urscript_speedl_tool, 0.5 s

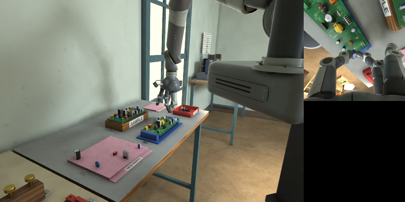R 102 325 1049, -2 100 4, -36 -4 93, 6, tips 0 -15 175, 30 102 174, 0 14 177, -30 96 176. Base. Camera 419, 0 26 96, 100 -1 0

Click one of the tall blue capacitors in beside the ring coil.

speedl(in_tool([-0.016, 0.010, 0.073, 0.00, 0.00, -0.04]), a=5)
rq_move(255)
set_thumb([0.000, 0.000, 0.000])
set_index([0.000, 0.000, 0.000])
set_middle([0.000, 0.000, 0.000])
set_ring([0.000, 0.000, 0.000])
set_base([0.000, 0.000, 0.000])
